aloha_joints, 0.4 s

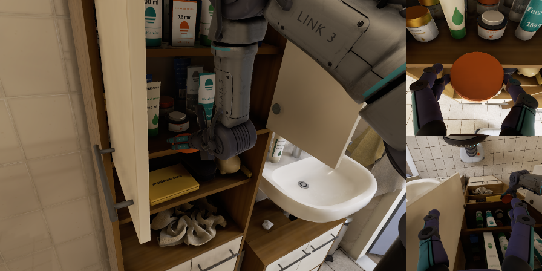R joints 168 -13 40 47 3 -115 -47, 225 14 1664, 0 0 -100, 0 100 0, 83, tips 0 -50 96, 8 49 97, -8 49 97. L joints 122 14 0 124 -7 59 76, 397 222 1283, 85 1 -53, -4 -100 -7, 67, tips 0 40 95, 8 -43 97, -8 -33 98. Torso joints 715. Camera -16 444 1567, 74 -47 -49, -49 -87 9
[2.121, 0.250, -0.006, 2.156, -0.125, 1.036, 1.333, 0.80, 0.000, 0.040, 0.095, 0.008, -0.043, 0.097, -0.008, -0.033, 0.098, 2.939, -0.225, 0.693, 0.827, 0.044, -2.009, -0.828, 1.00, 0.000, -0.050, 0.096, 0.008, 0.049, 0.097, -0.008, 0.049, 0.097, 0.715]

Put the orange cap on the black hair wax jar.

[2.179, 0.120, 0.066, 2.052, 0.015, 0.883, 1.330, 0.62, 0.000, 0.032, 0.096, 0.008, -0.043, 0.096, -0.008, -0.020, 0.098, 2.939, -0.226, 0.694, 0.825, 0.045, -2.009, -0.827, 1.00, 0.000, -0.050, 0.096, 0.008, 0.049, 0.097, -0.008, 0.049, 0.097, 0.715]
